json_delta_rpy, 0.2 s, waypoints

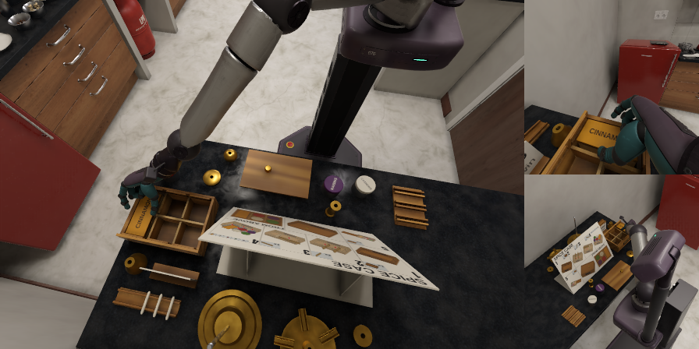R 609 -567 85, 60 -6 -80, -1 -100 6, 39, tips 15 10 124, 14 84 125, 6 44 65, -10 43 57, -22 42 51. Base. Camera 743 -203 699, -44 -8 -90, -19 98 0

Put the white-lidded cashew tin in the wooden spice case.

{"arm": {"position": {"x": -0.2, "y": 0.6, "z": 19.7}, "rotation": {"roll": 0.1, "pitch": 0.0, "yaw": 0.0}, "grip": 0.39, "thumb": {"thumb_x": 0.0, "thumb_y": 0.8, "thumb_z": 0.0}, "index": {"index_x": 0.6, "index_y": -0.7, "index_z": 0.0}, "middle": {"middle_x": 0.0, "middle_y": -1.0, "middle_z": 7.0}, "ring": {"ring_x": 0.0, "ring_y": -1.0, "ring_z": 4.0}, "little": {"little_x": 0.0, "little_y": -2.0, "little_z": 4.0}}}
